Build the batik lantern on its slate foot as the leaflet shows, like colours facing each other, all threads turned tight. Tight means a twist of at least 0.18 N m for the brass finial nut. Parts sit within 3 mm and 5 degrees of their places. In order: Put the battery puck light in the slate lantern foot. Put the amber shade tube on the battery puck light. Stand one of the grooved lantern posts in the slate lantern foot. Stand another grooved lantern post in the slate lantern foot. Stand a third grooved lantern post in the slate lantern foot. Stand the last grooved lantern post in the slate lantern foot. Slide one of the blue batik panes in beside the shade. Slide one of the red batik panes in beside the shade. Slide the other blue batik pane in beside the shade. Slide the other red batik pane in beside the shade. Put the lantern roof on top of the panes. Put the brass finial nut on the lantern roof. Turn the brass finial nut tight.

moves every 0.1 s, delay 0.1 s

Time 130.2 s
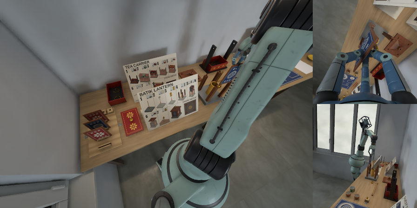C557 R612597382501600494466506594001t500489647i507505645m495505646e564519316 E468557

R500505500
R500505500
R500505500
R500505500
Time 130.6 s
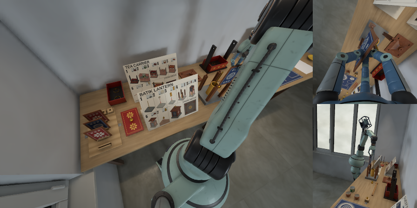C557 R612599382501600494466506594001t500489647i507505645m495505646e564519316 E468557

R500505500
R500505500
R500504500
R500502500
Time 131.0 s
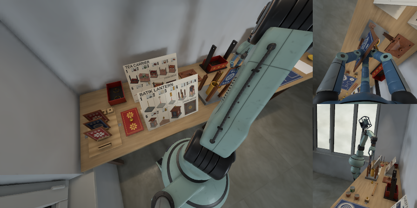C557 R612601382501600494466506594001t500489647i507505645m495505646e564520316 E468557

R500501500
hold
hold
R500506500
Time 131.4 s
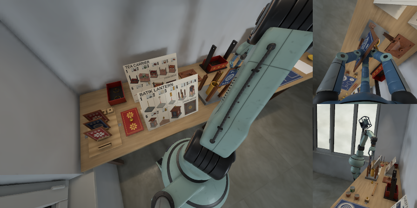C557 R612602382501600494466506594001t500489647i507505645m495505646e565520316 E468557

R500514500
R500524500m510491493
R500531499
R500534500
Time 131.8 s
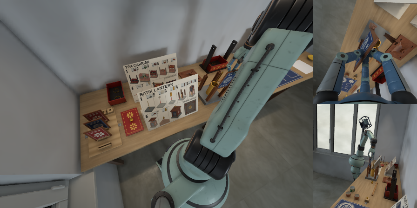C557 R612610382501600494466506594001t500489647i506505645m495505646e565521318 E468557

R500534500
R499534499
R499533499
R500534500
